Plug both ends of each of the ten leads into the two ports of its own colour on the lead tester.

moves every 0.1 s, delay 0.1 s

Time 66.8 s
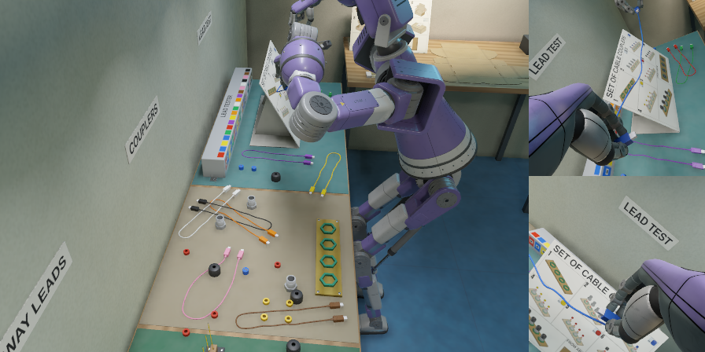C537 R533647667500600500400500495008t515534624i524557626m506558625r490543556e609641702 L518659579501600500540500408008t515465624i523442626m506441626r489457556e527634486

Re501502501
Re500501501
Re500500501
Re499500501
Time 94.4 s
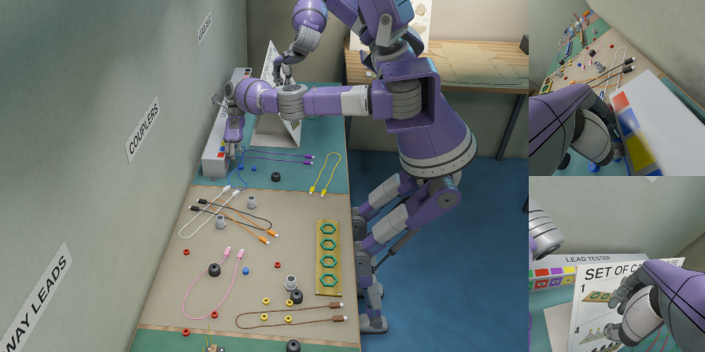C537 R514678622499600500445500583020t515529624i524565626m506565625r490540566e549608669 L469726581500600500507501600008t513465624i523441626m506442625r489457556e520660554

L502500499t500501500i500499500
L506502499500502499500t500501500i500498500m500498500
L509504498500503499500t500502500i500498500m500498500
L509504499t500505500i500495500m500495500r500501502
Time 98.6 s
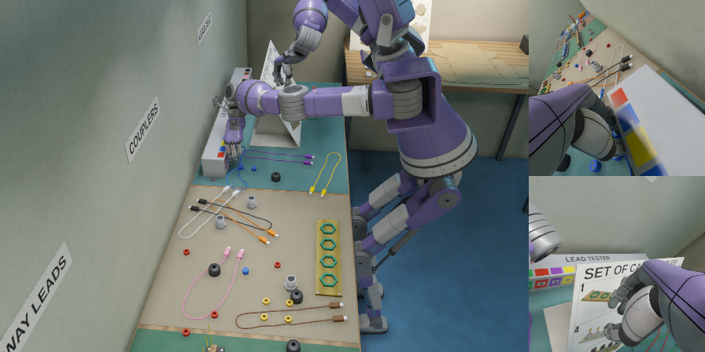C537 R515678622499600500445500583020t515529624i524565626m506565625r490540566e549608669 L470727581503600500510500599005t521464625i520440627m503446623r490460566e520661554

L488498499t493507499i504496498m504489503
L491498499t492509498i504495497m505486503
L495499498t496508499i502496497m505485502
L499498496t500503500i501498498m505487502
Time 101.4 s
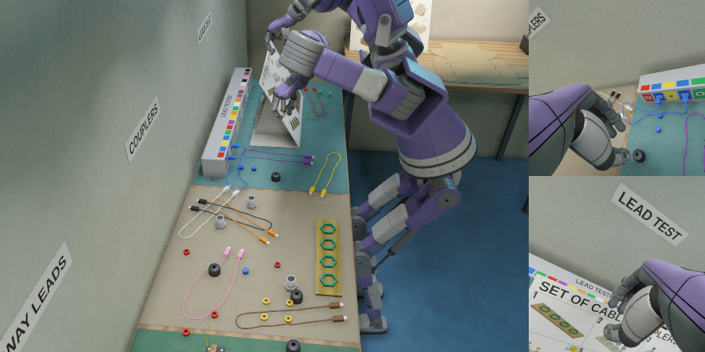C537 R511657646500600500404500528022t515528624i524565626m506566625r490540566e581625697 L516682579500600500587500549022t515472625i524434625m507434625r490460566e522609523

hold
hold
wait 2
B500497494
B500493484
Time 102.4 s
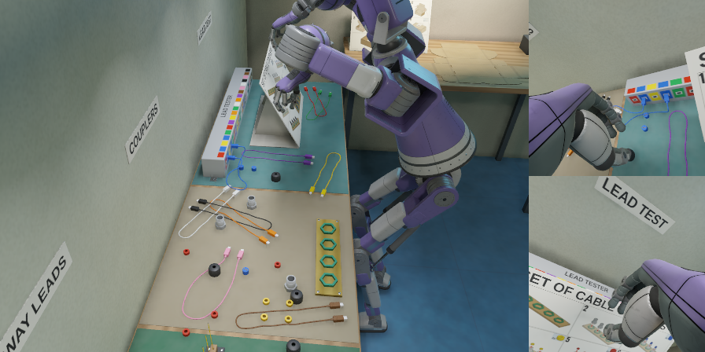C537 R518657660500600500407500536022t515528624i524565626m506566625r490540566e596625706 L518682593500600500592500540022t515472625i524434625m507434625r490460566e518609539

B499472431
B498470425
B498468421
B497466417
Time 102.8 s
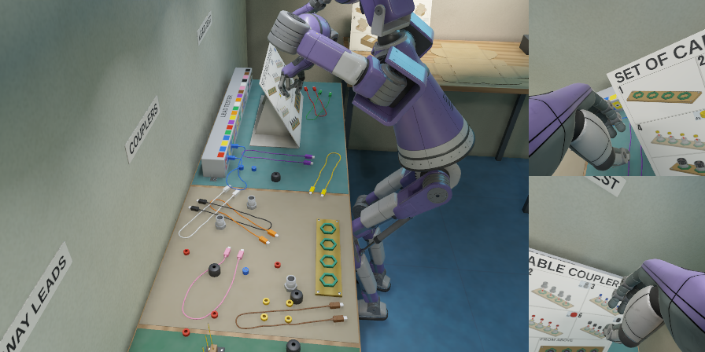C537 R539657689500600500416500554022t515528624i524565626m506566625r490540566e626625719 L526682623500600500598500521022t515472625i524434625m507434625r490460566e515609572

R501500500 B497466417
B497467420
B498469423
B498471427
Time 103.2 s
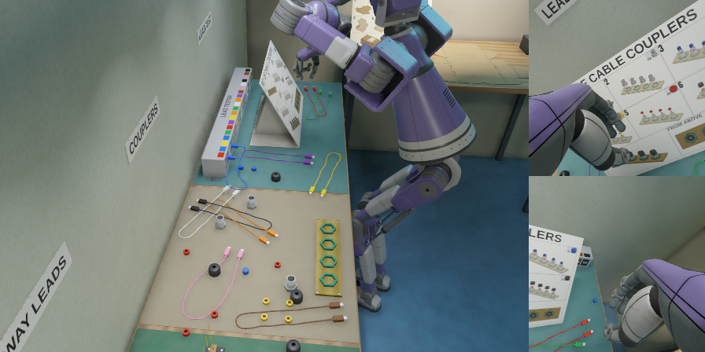C537 R572657717500600500431500572022t515528624i524565626m506566625r490540566e663625726 L543682656500600500600500498022t515472625i524434625m507434625r490460566e521609608

B498473433
B499476441
B499480450
B500485461
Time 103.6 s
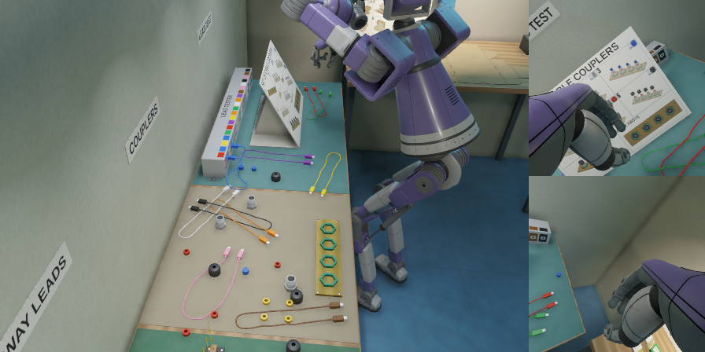C537 R601657733500600500446500584022t515528624i524565626m506566625r490540566e690625725 L562682678500600500598500479022t515472625i524434625m507434625r490460566e530609634

B500489471
B500494484
hold
hold
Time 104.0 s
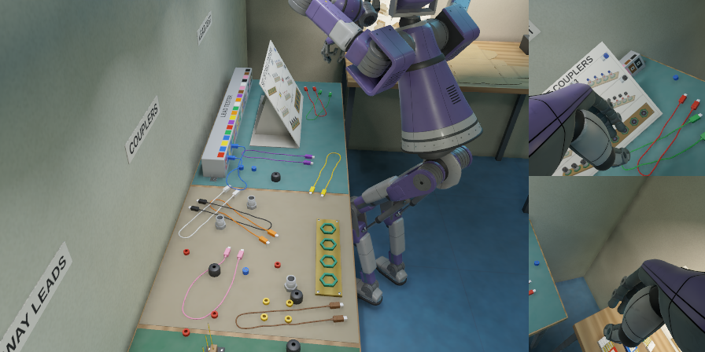C537 R613657738500600500452500588022t515528624i524565626m506566625r490540566e699625723 L570682686500600500596500472022t515472625i524434625m507434625r490460566e534609642

hold
hold
hold
hold
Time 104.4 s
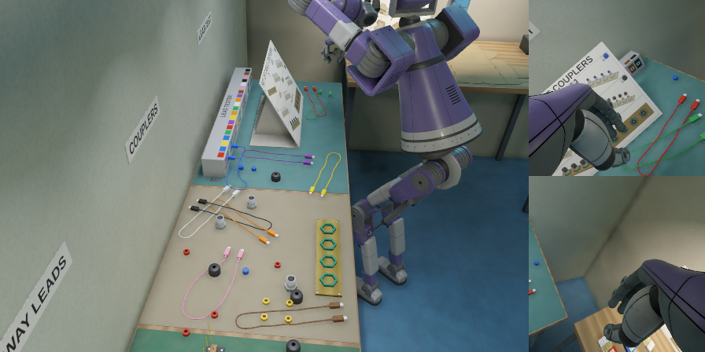C537 R613657737500600500452500588022t515528624i524565626m506566625r490540566e699625724 L569682686500600500596500472022t515472625i524434625m507434625r490460566e533609642

hold
L499506506
L498513513
L496524524
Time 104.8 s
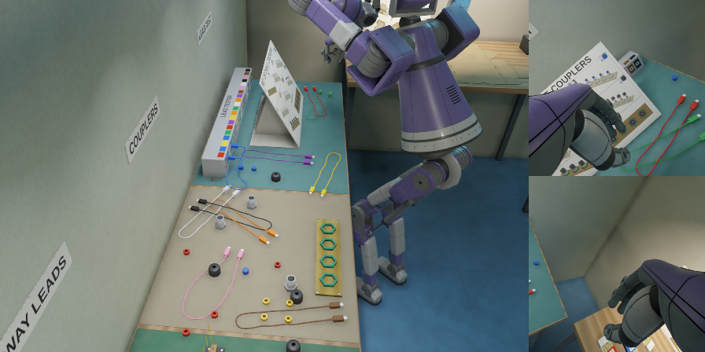C537 R613657737500600500452500588022t515528624i524565626m506566625r490540566e699625724 L569684688500600500596500472022t515472625i524434625m507434625r490460566e534611643

L494532533
L493538539
L493539540e512528524
L493540541e514529524
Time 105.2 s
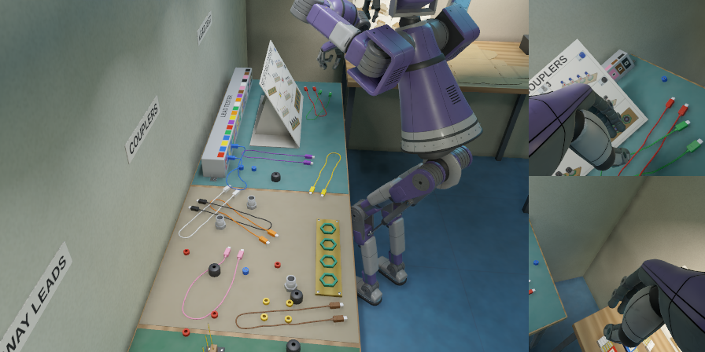C537 R613657737500600500452500588022t515528624i524565626m506566625r490540566e699625724 L566699703500600499596499472022t515472625i524434625m507434625r490460566e537621652

L494540541e515528521
L493540541
L493539539
L495538532e513539514
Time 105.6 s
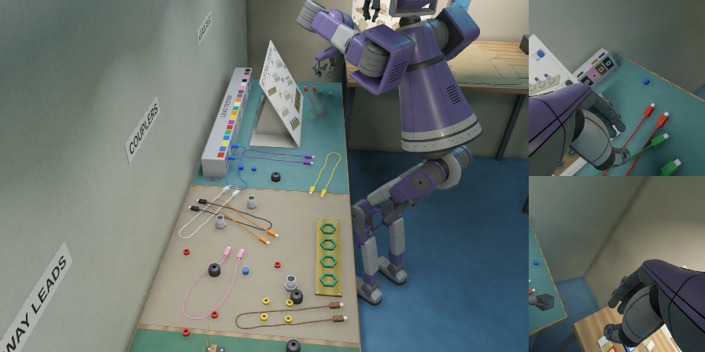C537 R613657737500600500452500588022t515528624i524565626m506566625r490540566e699625724 L564715719501600499596499472022t515472625i524434625m507434625r490460566e544634661

L496537523e508543508
L498527512e503536503
L499517504e500522499
L500508501
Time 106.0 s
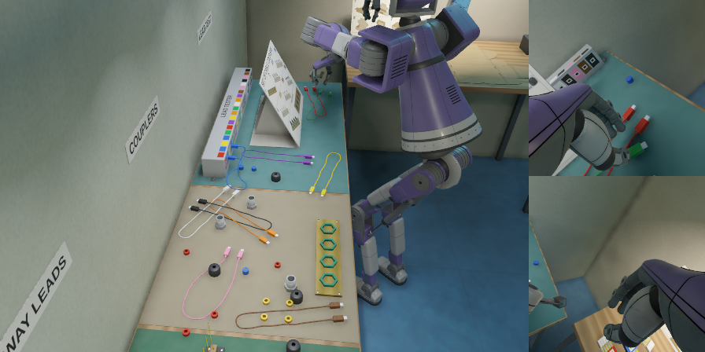C537 R613657737500600500452500588022t515528624i524565626m506566625r490540566e699625724 L563727725500600500596500472022t515472625i524434625m507434625r490460566e546648663

hold
L500501500
hold
hold
hold
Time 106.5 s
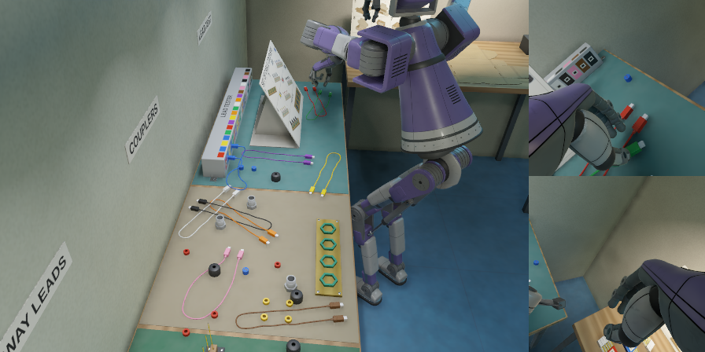C537 R613657737500600500452500588022t515528624i524565626m506566625r490540566e699625724 L563727725500600500596500472022t515472625i524434625m507434625r490460566e546648663

L501503500
L502507499500499500500e500511499
L502513499e500519498
L502516498500498500500e501523498
L501516499e502521498
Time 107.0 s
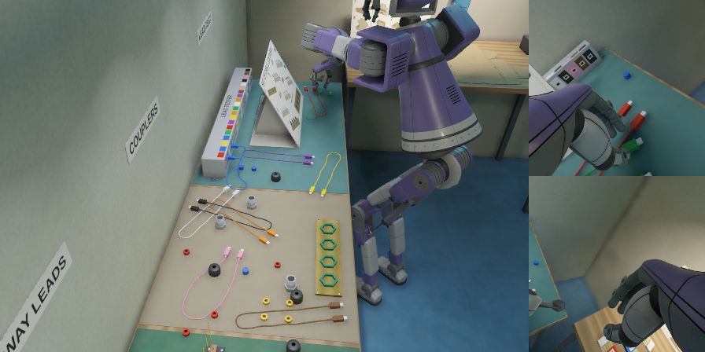C537 R613657737500600500452500588022t515528624i524565626m506566625r490540566e699625724 L563731725500600500596500473022t515472625i524434625m507434625r490460566e546655662

L501513500e502517498
L500510500e502513498
L500507500e501510498
Le500506499
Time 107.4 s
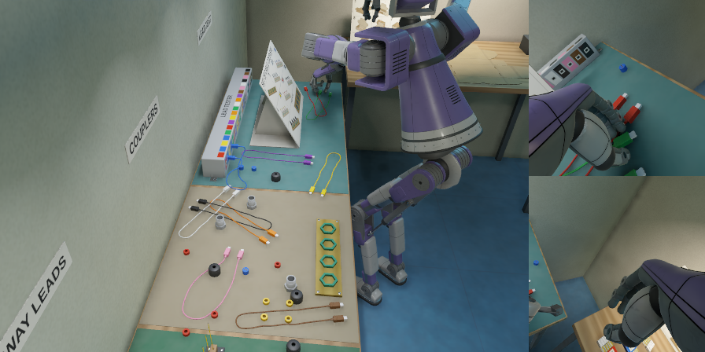C537 R613657737500600500452500588022t515528624i524565626m506566625r490540566e699625724 L564736725500600500597500474022t515472625i524434625m507434625r490460566e547660661

hold
hold
hold
Lt500496500i500503500m500502500
Lt500494500i500505500m500505500
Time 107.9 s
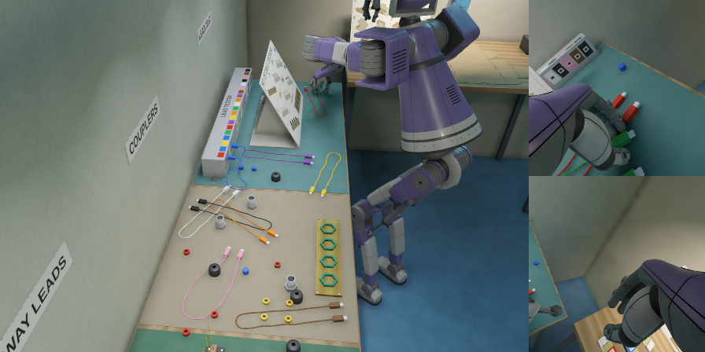C537 R613657737500600500452500588022t515528624i524565626m506566625r490540566e699625724 L564736725500600500597500474022t515472625i524434625m507435625r490460566e547661661

Lt500494500i500505500
Lt500494500i500505500m500505500
Lt500495500i500505500m500506500
Lt500495500i500506500
